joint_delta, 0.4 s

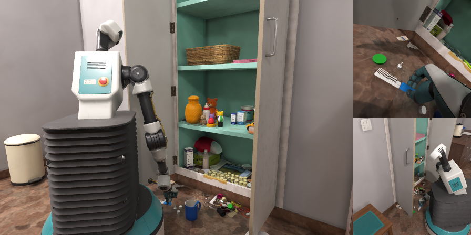R joints 11 13 55 105 8 -68, 288 -325 53, 7 5 -100, 87 -50 4, 6, tips 14 35 124, 23 57 124, 6 57 125, -10 43 57, -22 42 52. Torso joints 15. Camera -1030 -253 860, 98 -10 -19, -11 -99 -2

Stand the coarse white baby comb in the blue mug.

R473509579711612283494t502516494i499496499m499491496r500500500l500500499
